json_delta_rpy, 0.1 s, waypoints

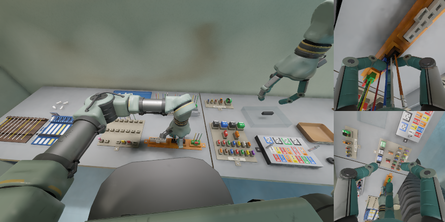R 393 -426 289, 0 0 -100, -93 36 0, 58, tips 0 -37 146, 32 19 147, -32 18 147. L 377 -92 41, -1 -1 -100, 52 85 -1, 21, tips 0 20 132, 15 -7 123, -17 -10 133. Base. Camera 98 -9 570, 67 -6 -74, -9 -100 0

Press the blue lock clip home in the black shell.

{"right": {"position": {"x": 1.6, "y": -0.3, "z": -0.6}, "rotation": {"roll": 0.5, "pitch": 0.0, "yaw": 0.0}, "grip": 0.40, "thumb": {"thumb_x": 0.0, "thumb_y": -0.1, "thumb_z": 0.0}, "index": {"index_x": 0.8, "index_y": 0.5, "index_z": 0.1}, "middle": {"middle_x": 1.1, "middle_y": -1.4, "middle_z": -0.9}}, "left": {"position": {"x": 5.5, "y": 1.8, "z": -13.7}, "rotation": {"roll": 0.3, "pitch": -0.8, "yaw": 0.3}, "grip": 0.21, "thumb": {"thumb_x": 0.0, "thumb_y": -0.1, "thumb_z": 0.0}, "index": {"index_x": 9.2, "index_y": -8.0, "index_z": 19.5}, "middle": {"middle_x": -0.1, "middle_y": -0.1, "middle_z": -0.1}}, "base": {"forward": 0.9, "left": 0.2, "turn_left": 0.0}}
